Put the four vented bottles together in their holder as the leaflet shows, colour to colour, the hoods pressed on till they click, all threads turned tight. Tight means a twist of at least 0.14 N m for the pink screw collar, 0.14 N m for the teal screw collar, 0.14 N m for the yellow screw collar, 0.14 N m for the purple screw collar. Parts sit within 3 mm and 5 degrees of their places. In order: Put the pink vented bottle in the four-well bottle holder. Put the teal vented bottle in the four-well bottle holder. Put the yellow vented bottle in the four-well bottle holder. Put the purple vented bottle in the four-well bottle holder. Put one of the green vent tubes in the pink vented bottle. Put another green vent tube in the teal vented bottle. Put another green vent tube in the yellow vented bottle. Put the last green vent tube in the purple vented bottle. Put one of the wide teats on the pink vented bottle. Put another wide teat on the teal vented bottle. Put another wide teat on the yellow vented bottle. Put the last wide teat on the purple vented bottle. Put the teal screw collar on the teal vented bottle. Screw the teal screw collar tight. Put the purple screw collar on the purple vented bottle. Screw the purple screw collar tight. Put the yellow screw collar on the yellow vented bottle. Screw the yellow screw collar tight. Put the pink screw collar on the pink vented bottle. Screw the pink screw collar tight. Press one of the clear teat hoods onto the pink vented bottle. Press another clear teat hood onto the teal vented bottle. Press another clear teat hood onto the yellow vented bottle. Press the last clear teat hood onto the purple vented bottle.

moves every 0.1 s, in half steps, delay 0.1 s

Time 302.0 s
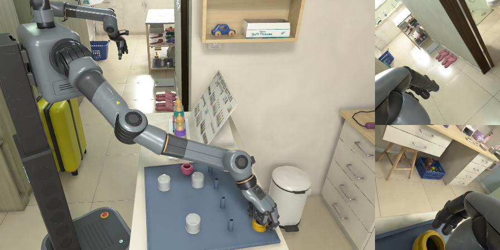C530 R562686415499600500573500432052t517512624i527580624m506581624r487540567e457612444 L402626677501600500494500400096t517513622i529394623m506393625r482393621e315554636

Rt500504500i500496500m500496500
Rt500504500i500496500m500496500
Rt499500500i500501500m500500501
Rt500507499i500498500m500498500r500500499
Rt501515498i500494499m500494498r500500497
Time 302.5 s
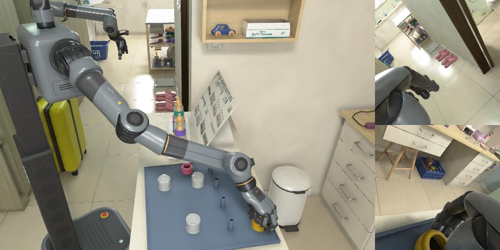C530 R562687415499600500573500432045t517514624i526575624m506577625r487540567e458613445 L402626677501600500494500400096t517513622i529394623m506393625r482393621e315554636

Rt502519497i499491499m500491497
Rt501517497r500500497
Rt501518497i499490499m500490498r500500497
Ri499490498r500500497
Rr500500497
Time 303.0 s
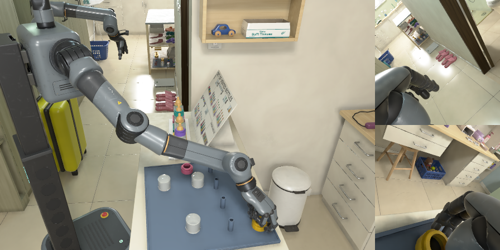C530 R562687415499600500573500432042t517517623i526575625m506576624r487540562e458613445 L402626677501600500494500400096t517513622i529394623m506393625r482393621e315554636

Rt502519497r500500497
R499492501500494500500
R496476507500484500500r500501498
R487464521500472500500
R474456542500460500500
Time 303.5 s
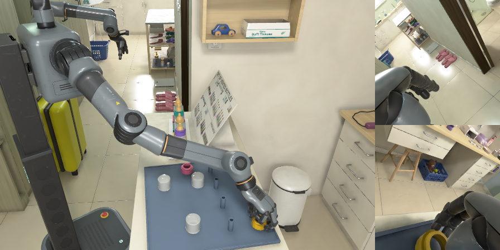C530 R561685416499600500577500436042t516516624i526574624m506576624r487540558e455612442 L402626677501600499494500400096t517513622i529394623m506393625r482393621e315554636

R462456562500450500500r500501499
R456460576501442501500e445460434
R453464581501440501500e456452443
R455468583501440501500
R455470583501440501500
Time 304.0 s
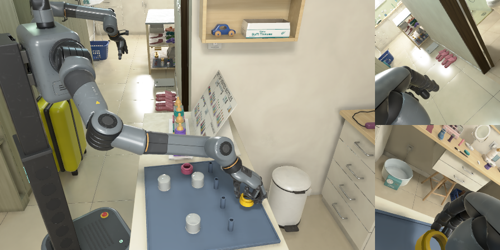C530 R551674433500600499598500479042t516516624i526574624m506576624r487542557e441604424 L402626677501600499494500400096t517513622i529394623m506393625r482393621e315554636

R455470583501440501500
R453472581501440501500
R453470584501440501500
R455470583501440501500
R455472583501440501500
